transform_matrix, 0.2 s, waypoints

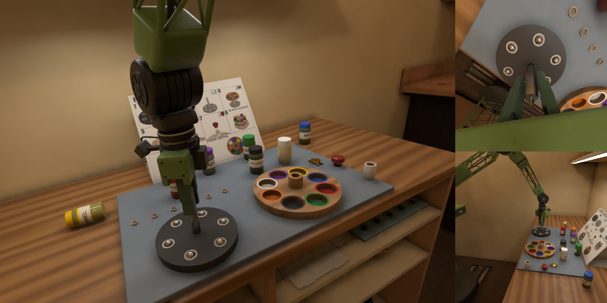R 913 190 89, 0 0 -100, 87 -50 0, 25. Base. Camera 512 274 372, 84 -37 -39, -44 -89 -11
matrix: 0.500 0.866 0.003 0.913 0.866 -0.500 -0.003 0.190 -0.001 0.004 -1.000 0.089; gripper: 0.025
base: 0.000 0.000 0.000

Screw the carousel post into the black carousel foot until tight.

matrix: 0.165 0.986 0.003 0.913 0.986 -0.165 -0.002 0.190 -0.001 0.004 -1.000 0.089
